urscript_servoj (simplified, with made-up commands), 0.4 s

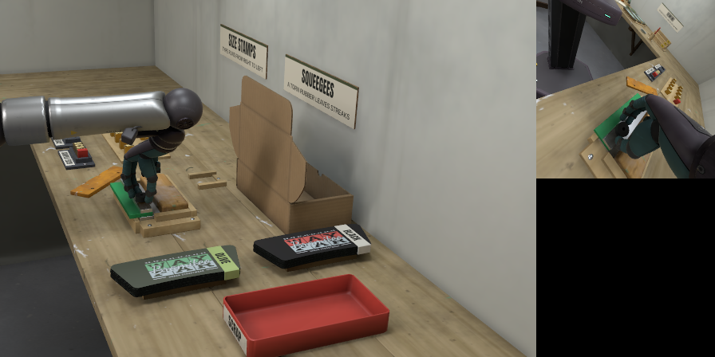R joints 34 84 87 41 -50 110 -114, 616 -67 66, 0 1 -100, -62 78 0, 29, tips 15 25 124, 24 69 125, 7 69 125, -10 40 66, -21 39 59. Torso joints 605. Base. Camera 676 -1388 631, 14 92 -37, 99 -14 4
servoj([0.5900, 1.4630, 1.5157, 0.7224, -0.8711, 1.9197, -1.9910])
rq_move(177)
set_thumb([0.015, 0.025, 0.124])
set_index([0.024, 0.069, 0.125])
set_middle([0.007, 0.069, 0.125])
set_ring([-0.010, 0.040, 0.066])
set_little([-0.021, 0.039, 0.059])
set_torso([0.605])
set_base([0.000, 0.000, 0.0000])

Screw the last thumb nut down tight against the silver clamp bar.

servoj([0.6653, 1.4567, 1.5204, 0.8226, -0.8349, 1.7884, -1.7944])
rq_move(202)
set_thumb([0.015, 0.026, 0.124])
set_index([0.024, 0.062, 0.125])
set_middle([0.007, 0.062, 0.125])
set_base([0.000, 0.000, -0.0001])
